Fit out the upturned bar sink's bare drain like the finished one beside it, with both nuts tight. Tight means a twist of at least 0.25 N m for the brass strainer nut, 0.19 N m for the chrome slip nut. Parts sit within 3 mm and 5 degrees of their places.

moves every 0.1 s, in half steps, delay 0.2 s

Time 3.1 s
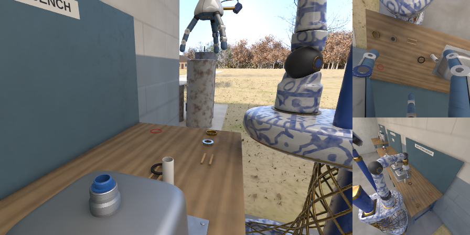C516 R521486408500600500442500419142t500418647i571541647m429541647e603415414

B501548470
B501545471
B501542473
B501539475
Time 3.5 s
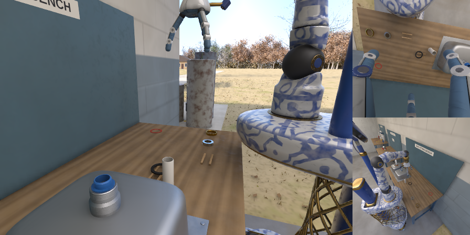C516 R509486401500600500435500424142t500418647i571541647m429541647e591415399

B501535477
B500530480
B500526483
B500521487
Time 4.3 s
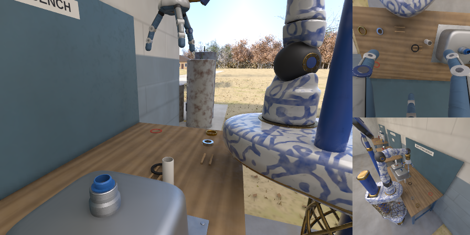C516 R497486395500600500428500430142t500418647i571541647m429541647e578415385

hold
hold
hold
R500502500
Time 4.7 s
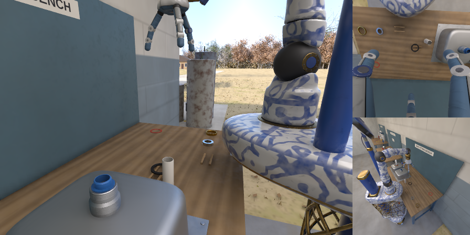C516 R497486395500600500428500430142t500418647i571541647m429541647e577415384

R498514499500498500500t500506500i495497500m505497500
R496530498500496500500t500512500i490494500m510494500
R493550496500492500500t500511500i490494500m510494500
R493568496500488500500t500509499i491495499m509495499
R488588496500486500500t500506500i491495500m509495500
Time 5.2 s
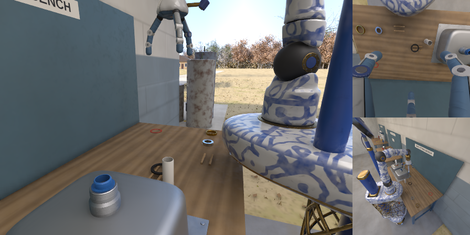C516 R496494394501600500431501428124t500430647i560535647m440535647e576415384

R487602495499484502500t500505500i490495500m510495500
R486608493499484502500t500506500i490494500m510494500
R488608494500482500500t500507500i490494500m510494500
R488610494500482500500t500508500i496498500m504498500
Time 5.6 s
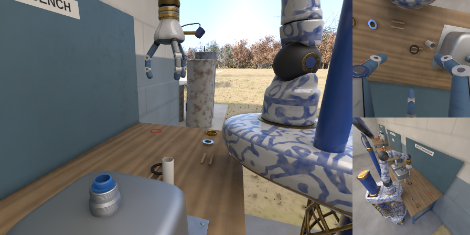C516 R493515393501600500440500420101t500438647i549528647m451528647e567416383

R485610495499484502500t500508500i496498500m504498500
R487610495501484503500t500508500
R488608494501482503500t500498500i496498500m504498500
R486608493499482502500t500499500i494496499m506496499e420538495
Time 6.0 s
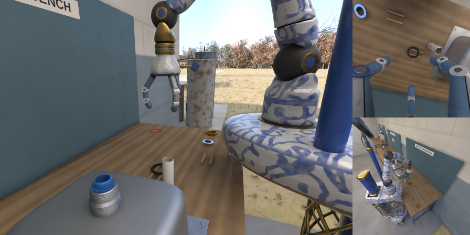C516 R491536392501600500449500414089t500446647i545526647m455526647e552420382

R485606495499484502500t500501500i500499500m500499500
R487596495501484503500t500505500
R491582495499486502500t500501500i501501500m499501500
R494560495500488500500t500503500i501501500m499501500
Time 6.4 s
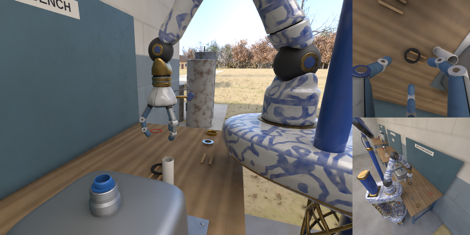C516 R488560391500600500462500408084t500448647i543524647m457524647e535429382

R495542497500492500500
R496522498
hold
hold
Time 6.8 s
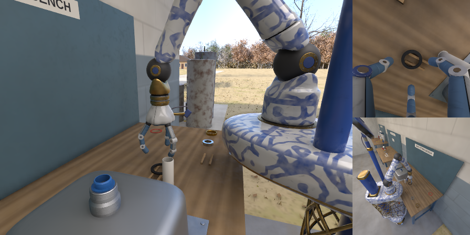C516 R487568390501600500466500406084t500450647i543525647m457525647e528435383

hold
R500516500
R499534497499500502500
R497552496
R497558496
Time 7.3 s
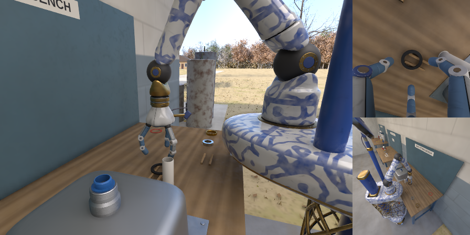C516 R487571390500600500466500406084t500450647i543525647m457525647e525437384

R499554497502500501500
R501546498
R501532498
R500518500
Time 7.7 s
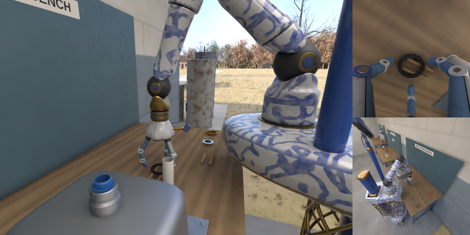C516 R486582390500600500466500406084t500450647i543525647m457525647e518445384

R500508500
hold
hold
R500498500
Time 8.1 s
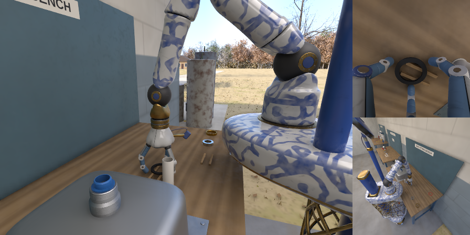C516 R486585389500600500466500406084t500450647i543525646m457525647e516447385

R500496500t500503500i498499500m502499500
Rt500505500i496498500m504498500
Rt500505500
R500498500t500505500i496498500m504498500
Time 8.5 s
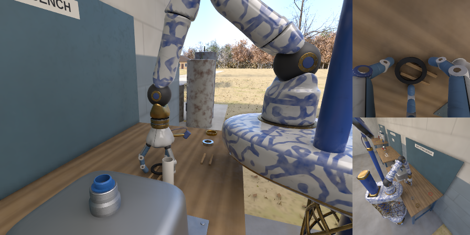C516 R486585389500600500466500406080t500452647i542524646m458524647e517446385

Rt500505500i496498500m504497500
Rt500505500i496498500m504497500
Rt500505500i496497500m504497500
Rt500505500i496497500m505498500
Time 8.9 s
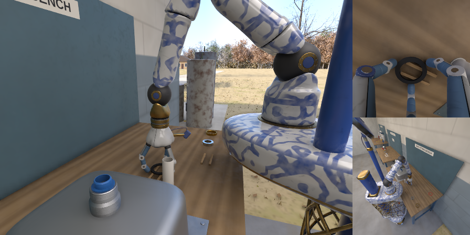C516 R486584389500600500466500406069t500459647i537522647m463521647e517446385

Rt500502500i498499500m502499500
Rt500503499i496498499m505497499
Rm504497499
Rt500504499i495498499m505496499
Rm505497499
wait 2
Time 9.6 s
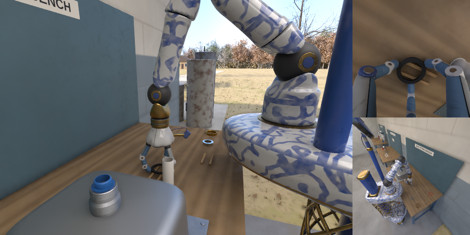C516 R486584389500600500466500406062t500463646i534520646m466519646e517446385

R502492501500496500500
R502484501500490500500
R500470500500484500500
R500456500500480500500
R498438499500472500500m503499500
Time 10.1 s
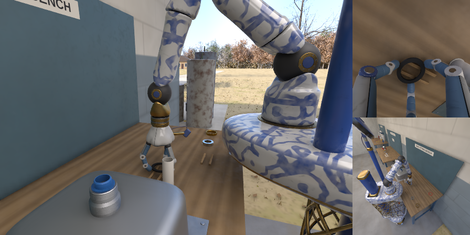C516 R486582389500600500470500404060t500463646i534520646m467519646e519444385

R499424497500468500500e550450499
R499408493500466500500e561446495
R498400486500466500500
R496398478500466500500
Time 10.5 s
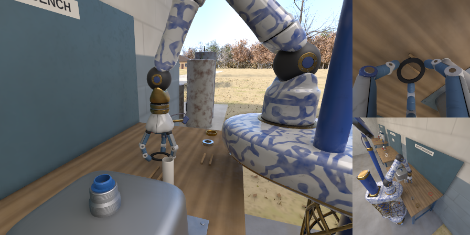C516 R486566389499600500494500400060t500463646i534520646m467519647e529434385

R493400470500466500500
R488404458501466498500
R485412445501466498500
R481428427499466497500
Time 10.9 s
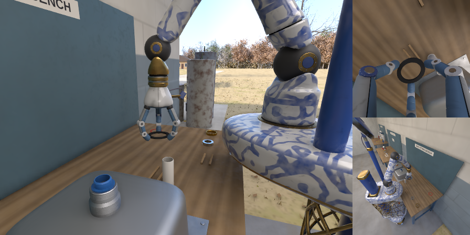C516 R485545383499600500518501402060t500463646i534520646m467519647e543425384

R478442415498466499500m504499499
R476462407500466500500
R476480401500466500500
R474496397498466499500
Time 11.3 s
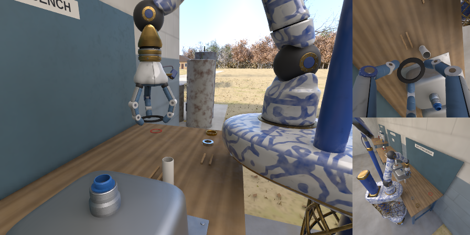C516 R480532366499600501542501409060t500463646i534520646m467519646e546423380

R474506397498466499500e464524461
R476514398499466502500i496499500
R476520398499466502500
R475522400497466501500
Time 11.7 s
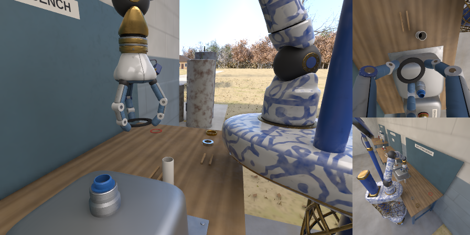C516 R475532347500600500560500420060t500463646i534520646m467519646e539428372

R476522402497466501500m503498499
R479518413499468502500
R482514426499472502500
R486508444499480502500
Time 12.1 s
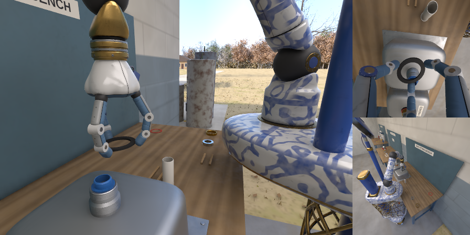C516 R469537324500600500580500440060t500463646i533520647m467519646e530436364

R490502459499486502500
R495500479500492500500
hold
R500500500m503499500
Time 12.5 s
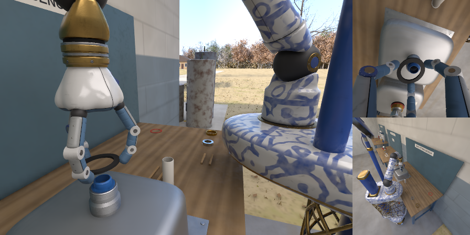C516 R467538315499600500586501449060t500463646i533520647m467519646e526441359

R500498500497500501500i497498499
hold
hold
R506506501m504499499
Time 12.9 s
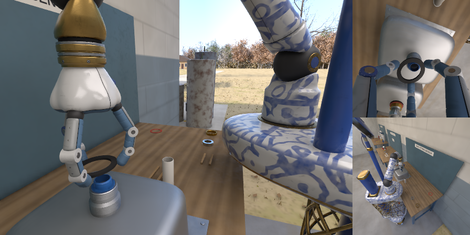C516 R467538315500600500586500450060t500463646i533519646m467519647e526441360

R512512499i497500500
R514514498503500499500
R512516499
R507518499i497499499
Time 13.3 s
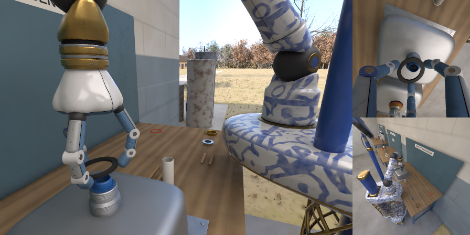C516 R469540315500600500586500450060t500463646i533519647m467519646e526441359

R502518501t500501500m502499500
R502516501i499500500m501500500
R500514500t500499500i501500500m499500500
R500510500i501501500m499501500
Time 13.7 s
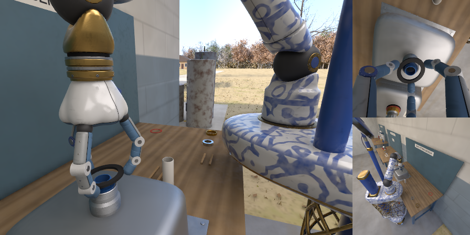C516 R469544315500600501586500450060t500463646i533520646m466519647e525442359

R500508500t500498500i501501500m499501500
R500510500
R500514500
R499518502
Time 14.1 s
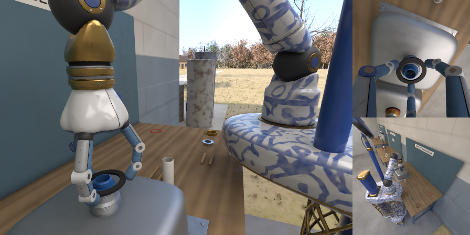C516 R469546315500600501586500450065t500461646i535521647m465520647e525443358

R501520503
R500518500
R500514500
Rm502499499
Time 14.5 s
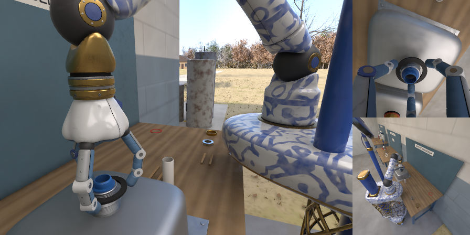C516 R469550315500600501586500450066t500460647i536521647m464521647e523445358

Ri499499500
hold
Rt500502499
Rt500498500i501500500m499500500
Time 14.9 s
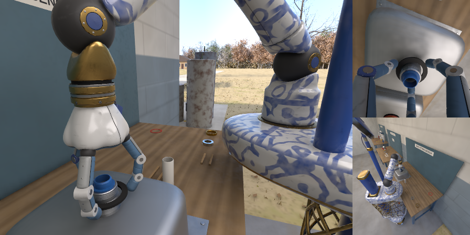C516 R469551315500600501586500450067t500460647i537522647m464521646e523445358

Rt500495500i503501500m496502500
Rt500494500i504502499m496502500
Rt500496500i502501500
Rt500499500
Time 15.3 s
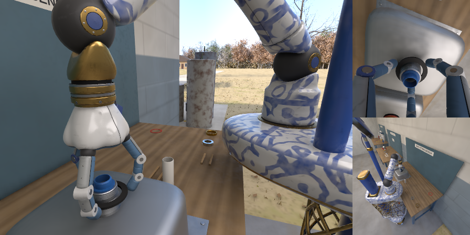C516 R469551315500600501586500450071t500457647i538522647m462522646e523445358

R500492500
R500484500
R502482501
R502486501
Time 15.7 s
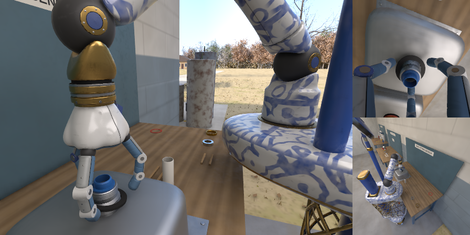C516 R469550315500600501586500450076t500454646i540523647m460523646e524444358

R500492500
hold
hold
Rt500503500i497499500m502499501
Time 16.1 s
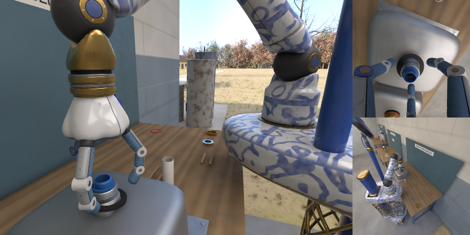C516 R469548315500600501586500450075t500454646i540523647m460523646e524444358

Rt500508500i493496500m507496501
Rt500512500i489494500m510494500
Rt500504500i497498500m504498500
Rt500505499i494496498m506496498
Rt500502500i498498500m502499500
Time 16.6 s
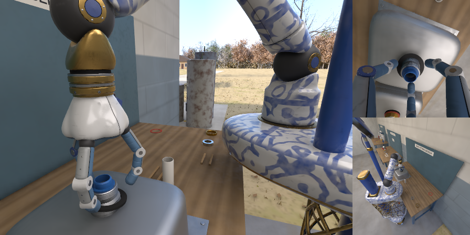C516 R469548315500600501586500450057t500464647i532518647m468519647e524444358

Rt500502500i497498500m502499500
Rt500506499i492495498m508496498
Rt500500501i499500500m500500501
Rt500505499i494497498m506497499
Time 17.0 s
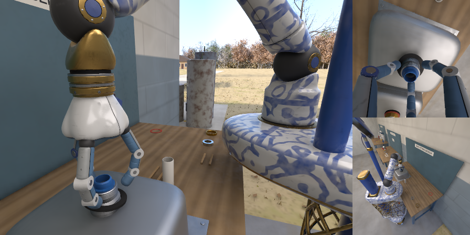C516 R469548315500600501586500450050t500467646i528516646m471517646e524444358

Rt500499500i503502501m498501501
Rt500499500
Rt500498501
hold
hold
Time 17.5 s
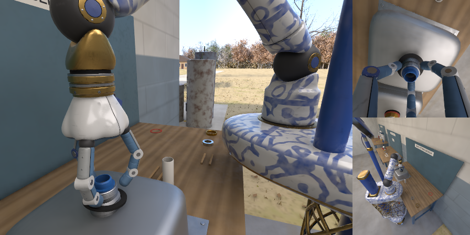C516 R469548315500600501586500450049t500467647i528516646m472516646e524444358

R500508500
R500516500498500499500t500498500i502501500m498501500
R498522499
R500524500
R500528500m498501501
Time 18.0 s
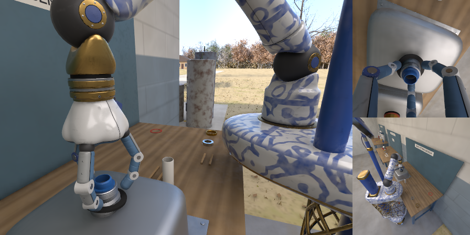C516 R469551315500600499586500450051t500466647i530517646m471516646e523445358

R500528500
R502526501e496510489
R502522501t500499500i500500501m497502502
R502518501
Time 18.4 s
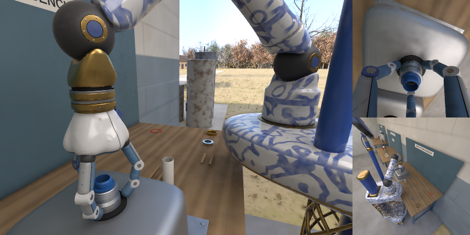C516 R469554315500600500586500450052t500466647i530517646m471516646e522446357

Rm497503502
hold
Rm497504502
R500516500t500496500i504503502m494506502
R500502500500502500500t500492500i508505503m490509502
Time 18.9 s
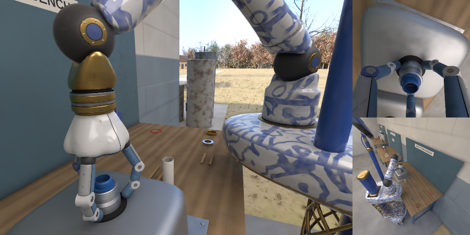C516 R469554315501600499586499450052t500465646i530517645m471516646e522447357

R500486500500506500500t500491500i509505503m489509502
R503458499502510501500t500496500i509505502m490507501
R503432504502512501500i501501499m499500499
R502420523500516500500t500501500i499499499m503497499
